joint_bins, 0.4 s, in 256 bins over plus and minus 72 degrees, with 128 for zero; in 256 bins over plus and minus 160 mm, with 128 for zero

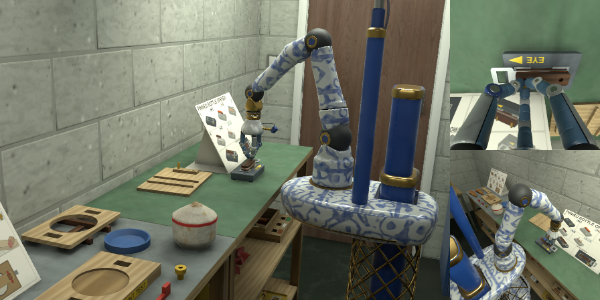R joints 32 13 16 123 -5 44 -74, 407 -105 77, 2 0 -100, 47 88 1, 1, tips 0 -9 147, 8 4 147, -7 4 148. Torso joints 512. Base. Camera -245 1772 619, 36 -90 -26, -92 -38 3

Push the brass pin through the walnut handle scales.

128 129 128 129 128 126 128 1 128 128 128 128 128 128 128 128 128 128 128 128 128
